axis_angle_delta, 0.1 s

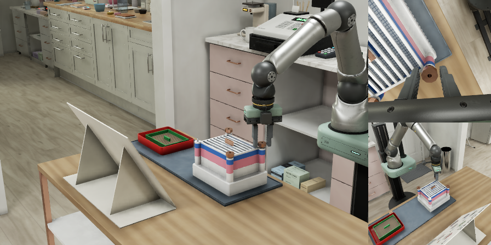R 585 97 152, -1 0 -100, -90 44 0, 33. Base. Camera 1654 1273 771, -52 -79 -33, -83 56 -2

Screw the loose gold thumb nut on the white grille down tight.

rotation: 0.00 0.00 1.00 29.0
base: 0.0 0.0 0.0
